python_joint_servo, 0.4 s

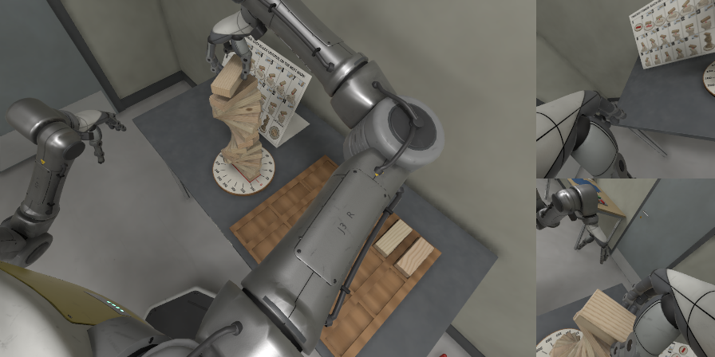R joints 84 38 -56 87 106 -72 -26, 667 13 1153, 0 0 -100, -2 100 0, 45, tips 13 19 134, 25 80 135, 7 80 136, -11 46 60. L joints 6 23 -6 140 8 -109 33, 476 337 949, -1 0 -100, -97 -26 1, 104, tips 9 10 133, 25 -112 135, 6 -113 135, -11 -113 131. Torso joints 767. Base. Camera 175 -276 1587, 48 19 -86, 37 -93 1
right.servo_j([1.461, 0.670, -0.973, 1.518, 1.844, -1.262, -0.459])
right.gripper.move(0.045)
right.move_thumb(0.013, 0.019, 0.134)
right.move_index(0.025, 0.080, 0.135)
right.move_middle(0.007, 0.080, 0.136)
right.move_ring(-0.011, 0.046, 0.060)
left.servo_j([0.101, 0.405, -0.104, 2.451, 0.136, -1.908, 0.576])
left.gripper.move(0.104)
left.move_thumb(0.009, 0.010, 0.133)
left.move_index(0.025, -0.112, 0.135)
left.move_middle(0.006, -0.113, 0.135)
left.move_ring(-0.011, -0.113, 0.131)
torso.move(0.767)
base.move(0.000, 0.000, 0.000)

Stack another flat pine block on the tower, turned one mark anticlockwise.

right.servo_j([1.428, 0.666, -0.984, 1.534, 1.819, -1.239, -0.464])
right.gripper.move(0.030)
right.move_thumb(0.013, 0.028, 0.133)
right.move_index(0.025, 0.076, 0.135)
right.move_middle(0.007, 0.076, 0.135)
